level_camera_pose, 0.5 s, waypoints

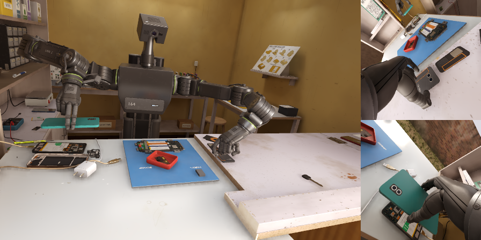R -318 273 699, -8 100 -3, 30 -1 -95, 72, tips 13 -2 105, 19 82 105, 5 82 106, -9 36 47, -19 35 43. L 197 349 726, 0 100 0, 95 0 32, 35, tips 13 -7 94, 13 -72 94, 5 -36 62, -8 -34 55, -18 -33 49. Base. Camera 375, 4 31 95, 99 -12 0
R421568425492600497530499405072t500500500i500500500m500500500r500500500l500500500 L549587431500600500595500532035t500500500i500500500m500500500r500500500l500500500 B500500500

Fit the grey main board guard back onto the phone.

R421568425492600497530499405056t501535498i500482501m500483499l501499500 L549590431500600500595500532014t501492498i501508497m500500499r500500499
